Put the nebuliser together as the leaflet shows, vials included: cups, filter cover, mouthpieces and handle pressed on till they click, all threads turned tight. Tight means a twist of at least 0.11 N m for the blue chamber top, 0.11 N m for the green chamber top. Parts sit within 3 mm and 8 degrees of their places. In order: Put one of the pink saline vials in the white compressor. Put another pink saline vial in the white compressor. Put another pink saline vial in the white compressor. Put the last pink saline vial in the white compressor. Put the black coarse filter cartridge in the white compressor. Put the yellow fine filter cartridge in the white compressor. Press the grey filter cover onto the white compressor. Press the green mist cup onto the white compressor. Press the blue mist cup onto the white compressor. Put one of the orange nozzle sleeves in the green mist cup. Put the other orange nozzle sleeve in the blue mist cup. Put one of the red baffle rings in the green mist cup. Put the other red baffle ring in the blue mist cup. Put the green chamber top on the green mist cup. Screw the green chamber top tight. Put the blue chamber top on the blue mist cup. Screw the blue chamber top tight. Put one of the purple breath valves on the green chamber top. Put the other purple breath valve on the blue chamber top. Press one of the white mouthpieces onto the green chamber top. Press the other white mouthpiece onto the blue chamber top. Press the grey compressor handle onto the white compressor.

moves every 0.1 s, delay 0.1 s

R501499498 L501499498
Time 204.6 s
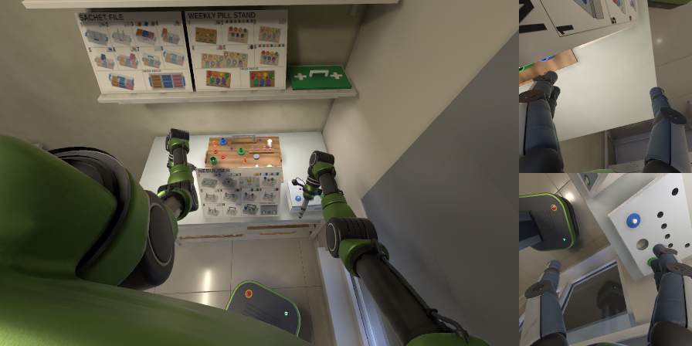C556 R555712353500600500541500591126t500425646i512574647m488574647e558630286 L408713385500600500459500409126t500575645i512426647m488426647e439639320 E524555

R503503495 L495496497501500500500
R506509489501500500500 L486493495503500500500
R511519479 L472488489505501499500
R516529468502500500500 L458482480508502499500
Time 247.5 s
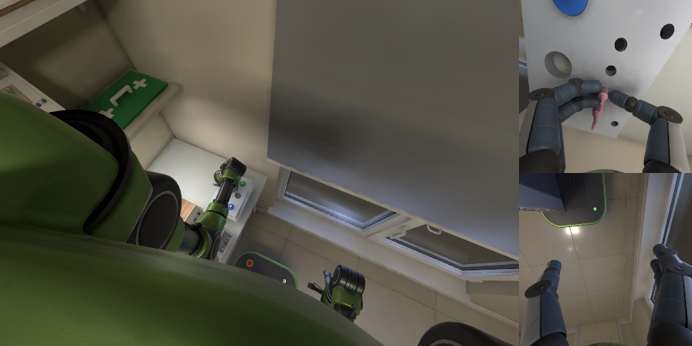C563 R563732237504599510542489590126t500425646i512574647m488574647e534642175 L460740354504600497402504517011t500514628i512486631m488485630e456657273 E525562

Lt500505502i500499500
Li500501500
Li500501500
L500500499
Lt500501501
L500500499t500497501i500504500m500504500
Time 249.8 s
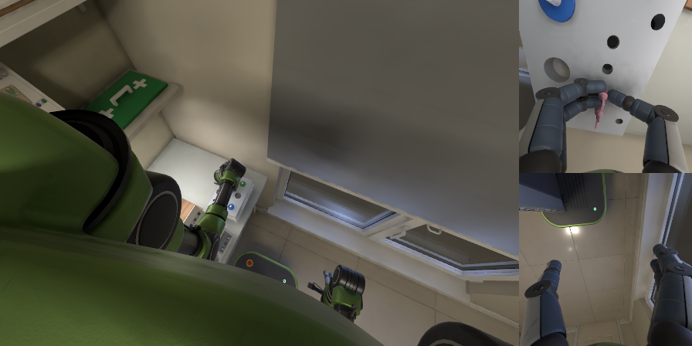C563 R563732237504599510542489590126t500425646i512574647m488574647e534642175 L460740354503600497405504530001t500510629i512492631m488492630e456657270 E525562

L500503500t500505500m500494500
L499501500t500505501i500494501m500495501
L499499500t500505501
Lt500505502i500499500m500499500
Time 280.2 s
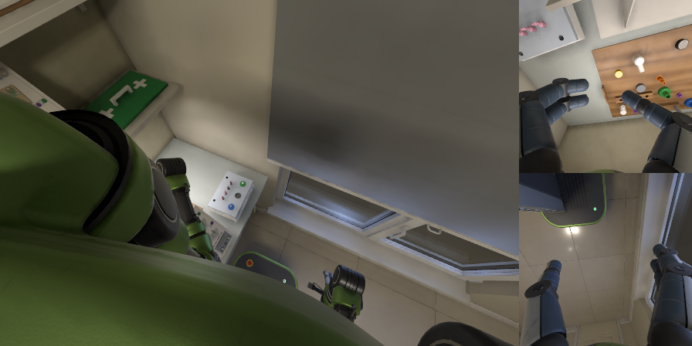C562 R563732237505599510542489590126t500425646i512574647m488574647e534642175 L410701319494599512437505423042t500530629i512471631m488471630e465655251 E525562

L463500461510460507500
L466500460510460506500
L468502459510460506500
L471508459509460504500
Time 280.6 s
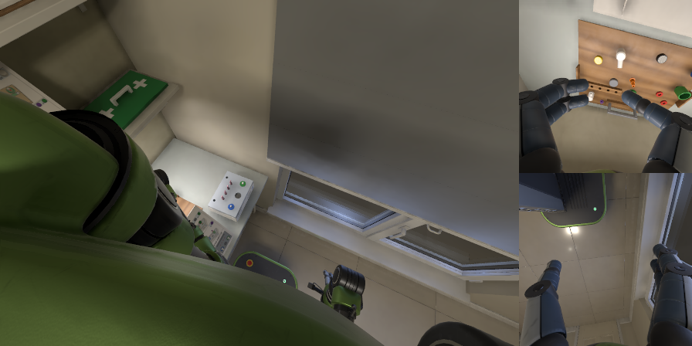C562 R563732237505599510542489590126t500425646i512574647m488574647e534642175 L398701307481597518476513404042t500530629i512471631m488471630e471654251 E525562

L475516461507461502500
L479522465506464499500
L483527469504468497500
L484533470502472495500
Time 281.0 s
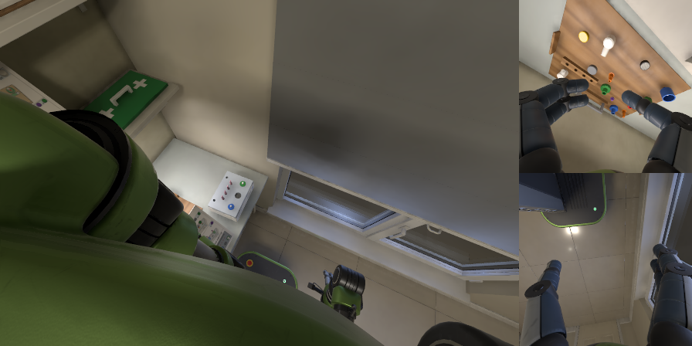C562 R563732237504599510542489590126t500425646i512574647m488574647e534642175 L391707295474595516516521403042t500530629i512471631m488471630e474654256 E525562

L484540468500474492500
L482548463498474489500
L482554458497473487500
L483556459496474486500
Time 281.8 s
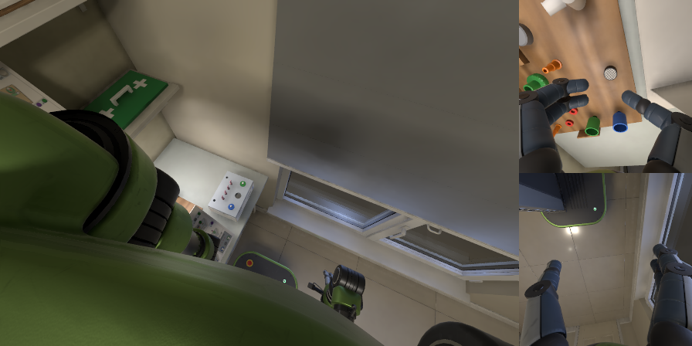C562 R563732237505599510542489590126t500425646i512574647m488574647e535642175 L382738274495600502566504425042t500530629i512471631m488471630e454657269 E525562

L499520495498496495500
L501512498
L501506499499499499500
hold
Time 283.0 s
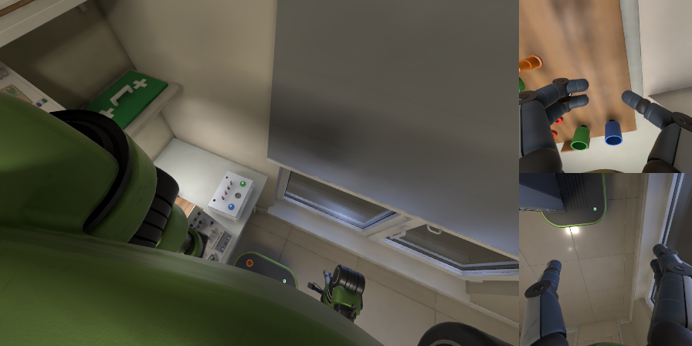C562 R563732237505599510542489590126t500425646i512574647m488574647e535642175 L381743272500600499569500427042t500530629i512471631m488471630e448657270 E525562

L491464503502506510500
L485450505503509514500
L479440507503513516500
L477436508502514517500
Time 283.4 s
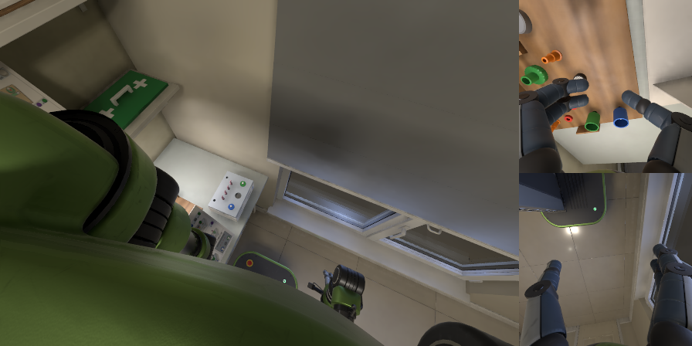C562 R563732237505599510542489590126t500425646i512574647m488574647e535642175 L377729274487599503562510422042t500530629i512471631m488471630e456657268 E525562

L477441508501514515500
L479448507500512512500
L481461506499509509500
L484474505499506506500
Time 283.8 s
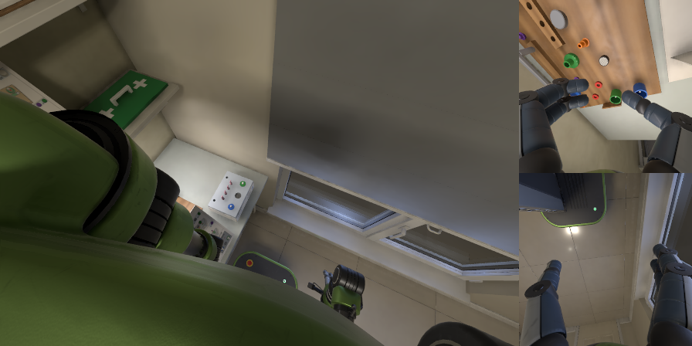C562 R563732237505599510542489590126t500425646i512574647m488574647e535642175 L369712276474596506548519415042t500530629i512471631m488471630e459657267 E525562

L488492504499503502500
L493508503500500498500
L497519501500497495500
L499524500500496494500
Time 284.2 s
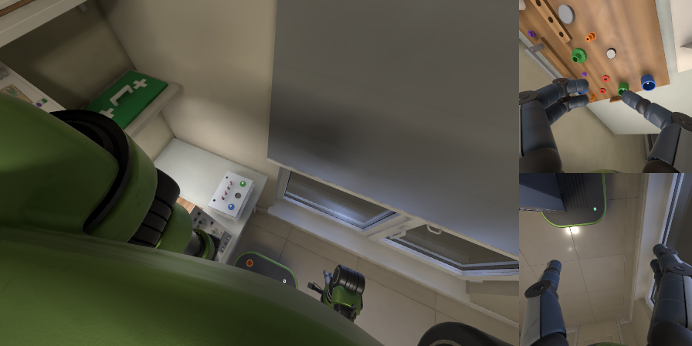C562 R563732237505599510542489590126t500425646i512574647m488574647e535642175 L366712277474596506547518414042t500530629i512471631m488471630e456657268 E525562

L499526500500496494500
L500527500500496493500
L500526500500495493500
L500526500499495492500
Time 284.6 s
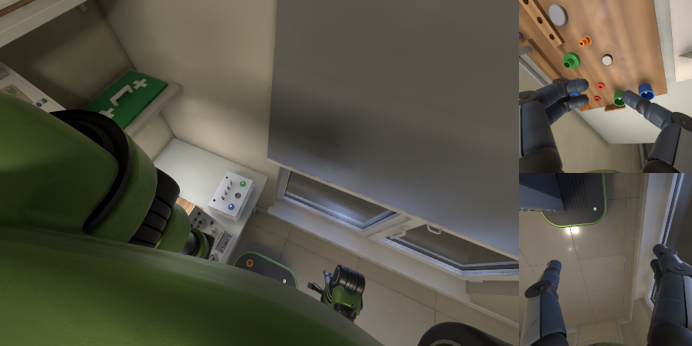C562 R563732237505599510542489590126t500425646i512574647m488574647e535642175 L366721277481598505552514416042t500530629i512471631m488471630e451657269 E525562

L500526500499495492500
L500526500499496492500
L500525500499496492500
L500524500498496492500
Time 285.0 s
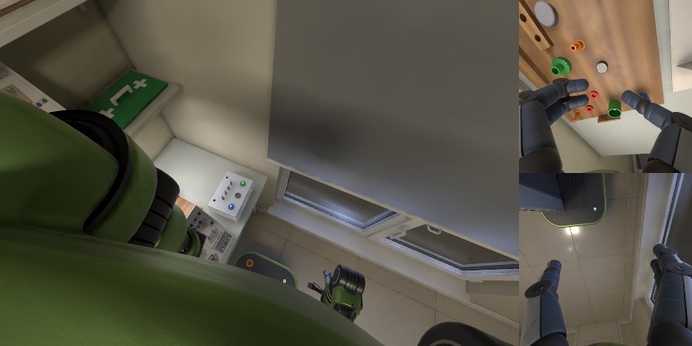C562 R563732237505599510542489590126t500425646i512574647m488574647e535642175 L366729277490599503558508419042t500530629i512471631m488471630e444656271 E525562

L499521500498496492500
L500520500498496492500
L500521500498497494500
L500522500498498496500
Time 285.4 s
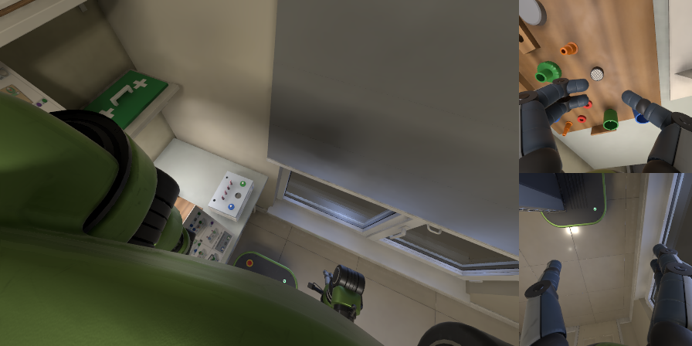C562 R563732237505599510542489590126t500425646i512574647m488574647e535642175 L366737277498600500562501421042t500530629i512471631m488471630e436655273 E525562

L501521500499499498500
L501518500
L501512500
hold
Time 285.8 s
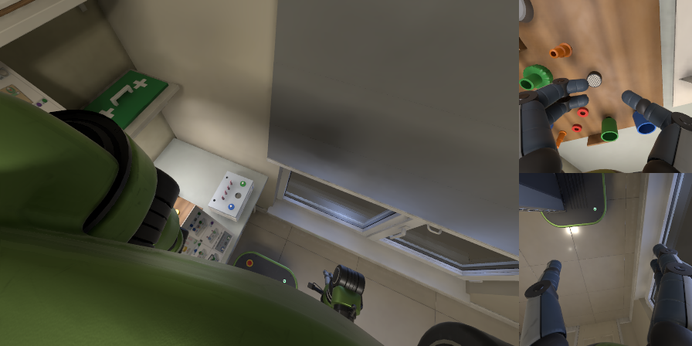C563 R563732237505599510542489590126t500425646i512574647m488574647e535642175 L366743277500600499562499422042t500530629i512471631m488471630e432654274 E525562

hold
hold
L501500500
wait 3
L494500502500503500500
L488501503500507500500
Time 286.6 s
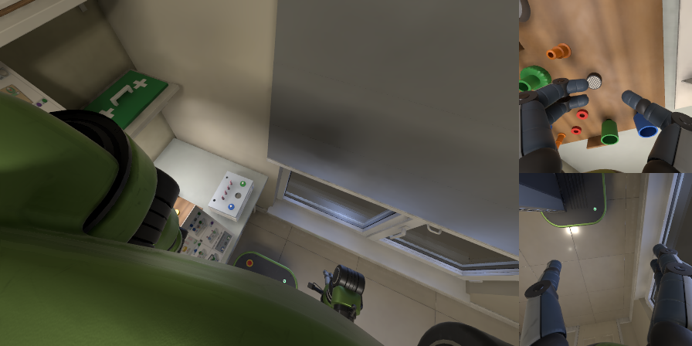C562 R563732237505599510542489590126t500425646i512574647m488574647e535642175 L366744278500600499562499422042t500530629i512471631m488471630e432654274 E525562

L484507505501511500500
L485513505501514500500
L490520503501512500500
L495523502500508500500
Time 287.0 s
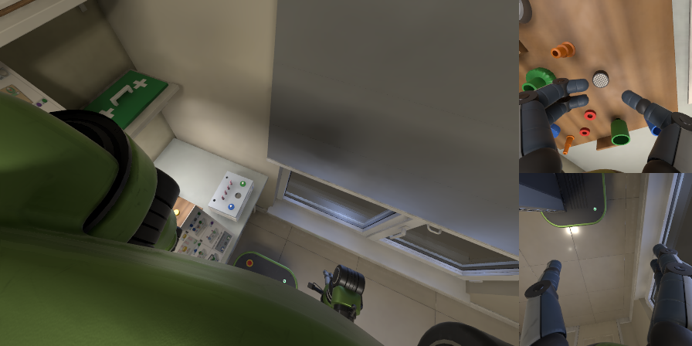C562 R563732237505599510542489590126t500425646i512574647m488574647e535642175 L361746279500600500552500415042t500530629i512471631m488471630e426652276 E525562

L499525501500504500500
L500525500
L501522500
L501517500
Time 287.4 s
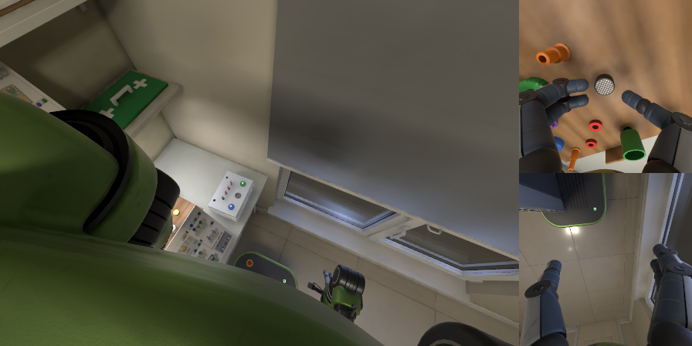C563 R563732237505599510542489590126t500425646i512574647m488574647e535642175 L360755279501600500548500412042t500530629i512471631m488471630e419649278 E525562

hold
L501504500
hold
Lt500496500i500504500m500504500
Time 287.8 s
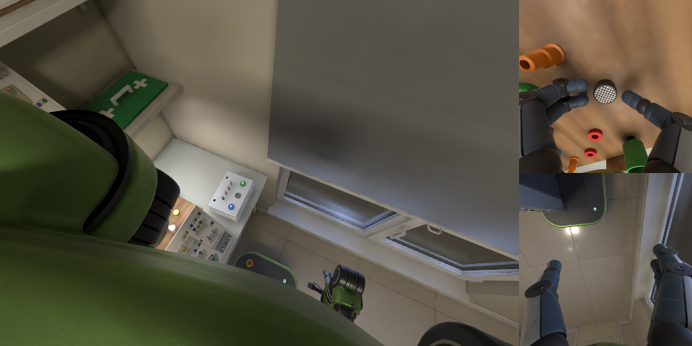C563 R563732237505599510542489590126t500425646i512574647m488574647e535642175 L360758279500600500548500412042t500530629i512471631m488471630e416647278 E525562

Lt500488500i500512500m500512500
Lt500498500i500501500m500501500
Lt500497499i500503499m500502499
Lt500496500i500505500m500505500
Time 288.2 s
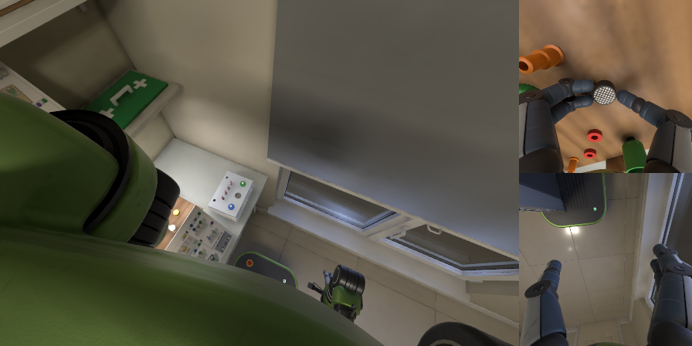C562 R563732237505599510542489590126t500425646i512574647m488574647e535642175 L360758279500600500548500412030t500523630i512477631m488477631e416647278 E525562

Lt500495500i500505500m500505500
Lt500496500i500505500
Lt500499499i500500499m500500499
Lt500497498i500502499m500502499
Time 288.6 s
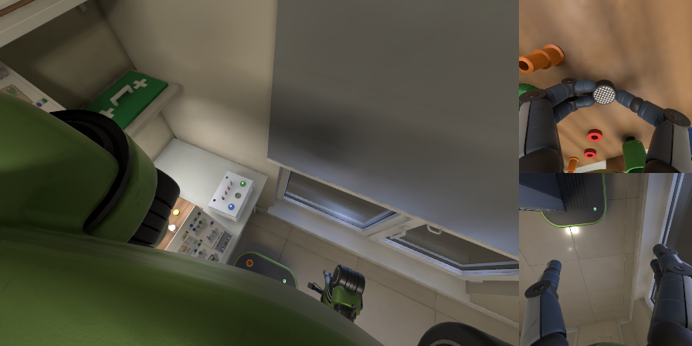C562 R563732237505599510542489590126t500425646i512574647m488574647e535642175 L360758279500600500548500412025t500521630i512480631m488479631e416647278 E525562

hold
hold
hold
L500493500
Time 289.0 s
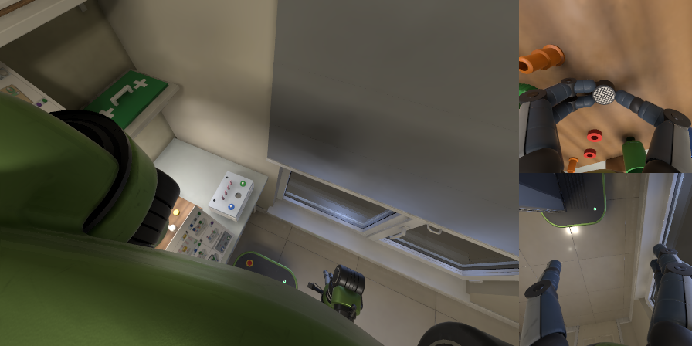C563 R563732237505599510542489590126t500425646i512574647m488574647e535642175 L360758279500600500548500412024t500521629i512479631m488479630e416647278 E525562

L499485501500501501500
L496471506501507502500
L493458513503514504500
L494449523503525506500
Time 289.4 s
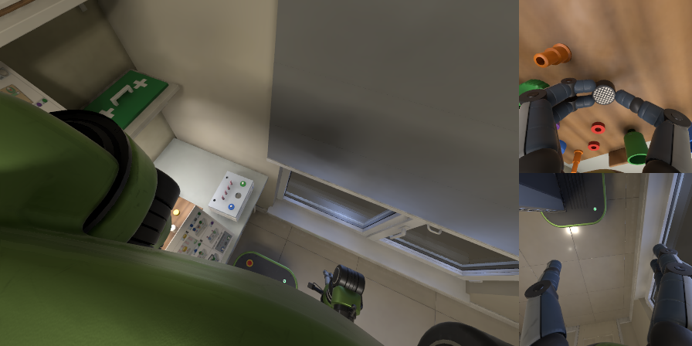C562 R563732237505599510542489590126t500425646i512574647m488574647e535642175 L359751281499600501543502410024t500521629i512479631m488479630e424651277 E525562

L499445532501533506500
L510448539497536505500
L523453542492536504500
L541463545486535502500
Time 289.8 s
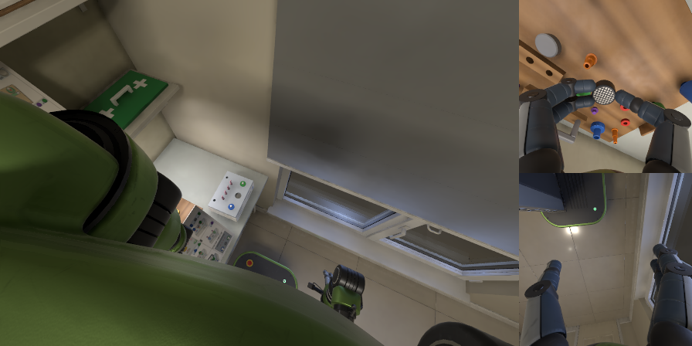C562 R563732237505599510542489590126t500425646i512574647m488574647e535642175 L360734292493600501507501400024t500521629i512479631m488479630e438655276 E525562

L554472547483535501500
L558484547485536500500
L554493544490539499500
L545501541496541498500
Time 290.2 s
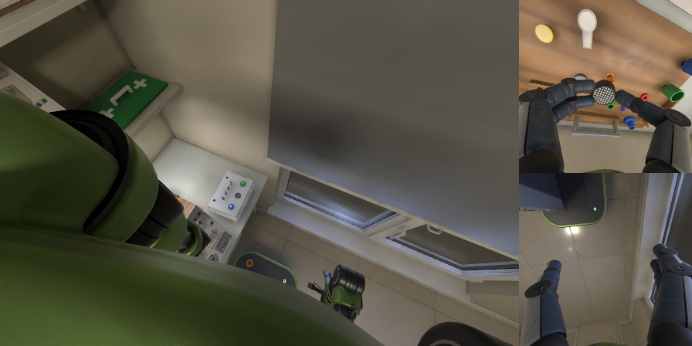C563 R563732237505599510542489590126t500425646i512574647m488574647e535642175 L377728307490599488468485406024t500521629i512479631m488479630e450657273 E525562

L536504538500542497500
L530505537503543496500
L527504536505543496500
L527502537506543496500
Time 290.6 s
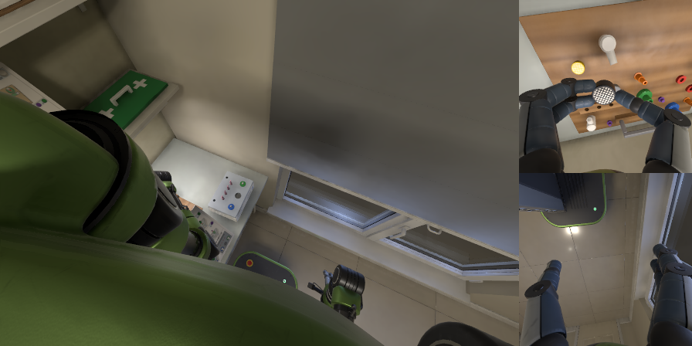C563 R563732237505599510542489590126t500425646i512574647m488574647e535642175 L387729319489599493429488431024t500521629i512479631m488479630e456657267 E525562

L529500539507543497500
L532496542508542499500
L536491545509542500500
L543486548510541500500
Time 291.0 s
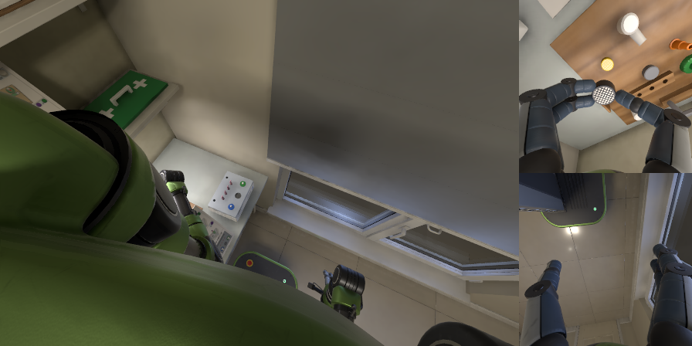C563 R563732237505599510542489590126t500425646i512574647m488574647e535642175 L397728333491599505405493470024t500521629i512479631m488479630e460656261 E525562

L551481551511539499500
L559477551511533497500
L566476547511527495500
L573478541509518492500
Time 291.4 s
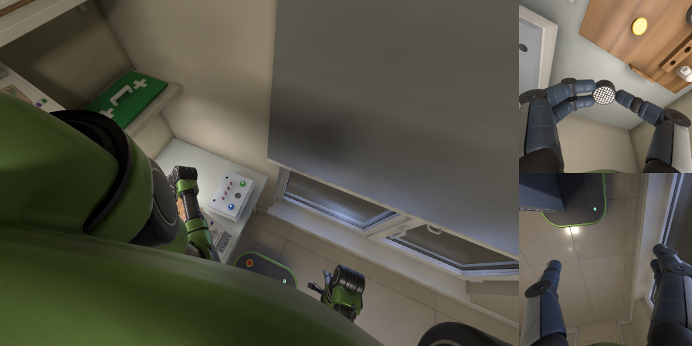C562 R563732237505599510542489590126t500425646i512574647m488574647e535642175 L415722349497598518400496508024t500521629i512479631m488479630e459656256 E525562

L578482534507511489500
L582489524503502487500
L585496514499494485500
L585506502493484486500
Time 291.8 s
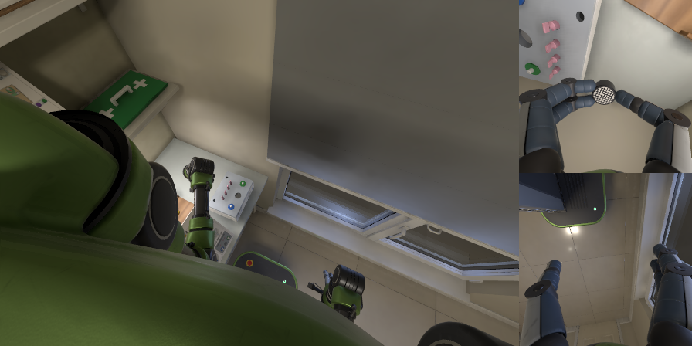C563 R563732237505599510542489590126t500425646i512574647m488574647e535642175 L440717358510597523401507514024t500521629i512479631m488479630e456656256 E525562

L582514491488476488500
L572521481484470494500
L560524474483468500500
L544524472484469505500
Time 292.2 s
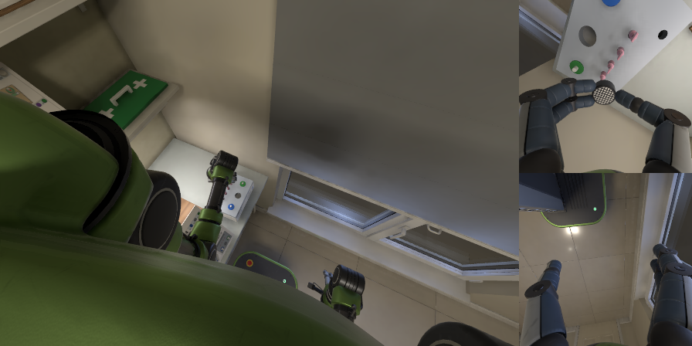C563 R563732237505599510542489590126t500425646i512574647m488574647e535642175 L464723353513598513403515484024t500521629i512479631m488479630e455657265 E525562

L531524473486473509500
L520525477489479509500
L512526482492485508500
L506524489495491505500
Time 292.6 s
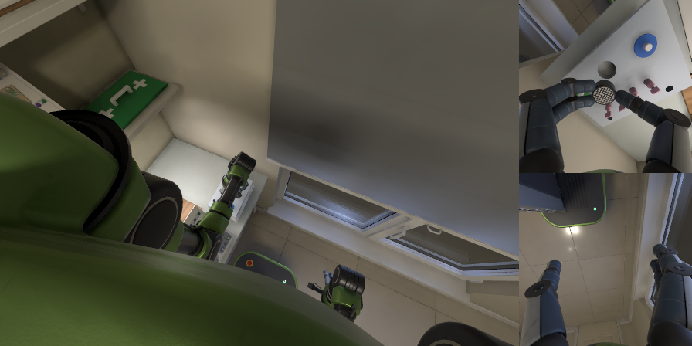C563 R563732237504599510542489590126t500425646i512574647m488574647e534642175 L472731345502600503409503458024t500521629i512479631m488479630e457657273 E525562

L502520494
L500513498
hold
hold
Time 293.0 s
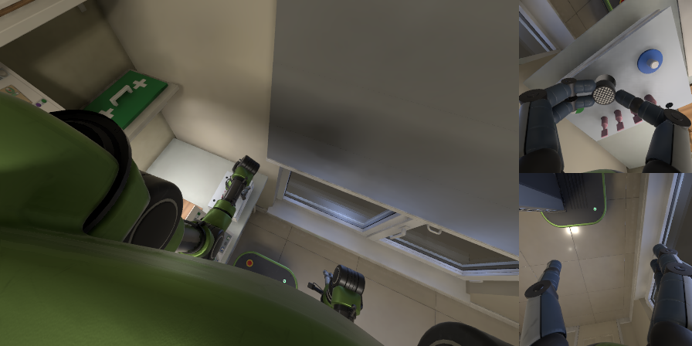C563 R563732237504599510542489590126t500425646i512574647m488574647e534642175 L473736344499600500411499455024t500521629i512479631m488479630e458657275 E525562

hold
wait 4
L500501499
L500502498499500500500
L500504498
